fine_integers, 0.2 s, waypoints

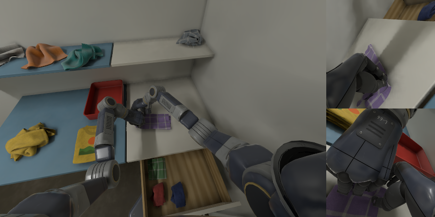R 589 52 785, 1 2 -100, 31 95 3, 39, tips 15 20 124, 21 74 125, 4 73 125, -12 73 122, -27 75 109. L 508 60 781, 14 -9 -99, 31 95 -5, 0, tips 14 -40 125, 22 -49 125, 4 -48 125, -13 -47 122, -28 -49 109. Base. Head -10 52. Camera 113 -17 1440, 60 -10 -79, -17 -98 0
58945,5211,78530,4866,30987,405,3852,1530,2003,12443,2100,7376,12506,429,7334,12529,-1230,7332,12196,-2742,7478,10886,50808,6004,78070,4649,29455,-1062,0,1381,-3979,12527,2191,-4919,12534,398,-4833,12547,-1291,-4736,12173,-2761,-4851,10943,0,0,0,-1741,9064

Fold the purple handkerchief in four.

58723,5168,78097,4857,30987,322,3083,1530,2651,12343,2100,6967,12456,427,7035,12530,-1232,7000,12198,-2740,7202,10887,50809,6005,78061,4651,29453,-1067,0,2101,-8391,9948,1750,-2458,11228,523,-3596,11852,-1289,-4754,12171,-2776,-4900,10940,-3,0,0,-1740,9062
